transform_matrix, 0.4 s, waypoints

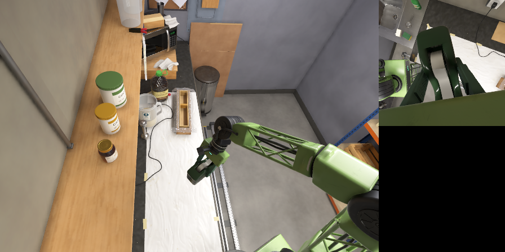R 567 196 608, -9 42 -90, 98 19 -1, 57. Base. Camera 285 498 1443, 49 -35 -80, -49 -87 8
matrix: -0.173 0.981 -0.089 0.567 0.887 0.195 0.418 0.196 0.427 -0.007 -0.904 0.608; gripper: 0.057
base: 0.000 0.000 0.000

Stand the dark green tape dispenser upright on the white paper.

matrix: -0.020 1.000 -0.014 0.625 0.905 0.024 0.425 0.189 0.425 -0.004 -0.905 0.475; gripper: 0.047
